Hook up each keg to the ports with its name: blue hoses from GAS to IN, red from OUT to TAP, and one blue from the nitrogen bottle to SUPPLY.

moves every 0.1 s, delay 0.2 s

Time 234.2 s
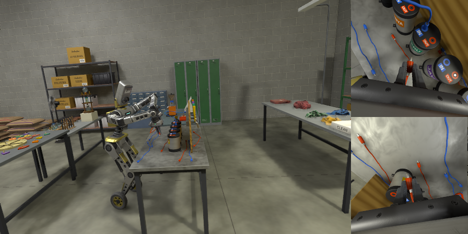C513 R451644715521595522407513534015e369605696 L449636807537587533567500426015e424572858

R515498538517506494500e500512501 L530488500500518500500
R515498538517506493500 L532492499500517500500
R516499538517505493500 L533496499500517500500
R516499538516505494500 L533498499500518499500
R517499537516506494500 L533499499500518499500
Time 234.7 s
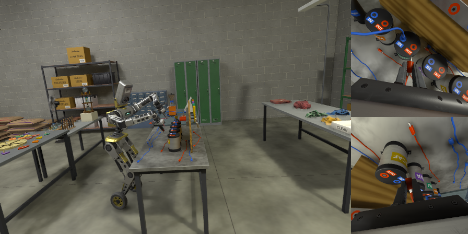C513 R459642737535581548412510547015e370610697 L465628808545587519539500408015e424571866

R518498536517506493500 L533500499500517500500
R521499538517505493500 L534500497500518500500
R524500538515505494500 L537501497500517500500
R527502537511504496500 L539502498500513500500
R529503533507502498500 L539502498500508499500
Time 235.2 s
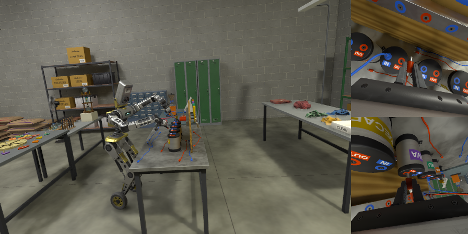C513 R470642760550556567419502559015e374622703 L487628807549587501503500400015e427578870

R528504526503501499500 L534502498
R525504519 L528503498
R519503512 L521502498
R513502507 L514501498
R507501503 L507500499
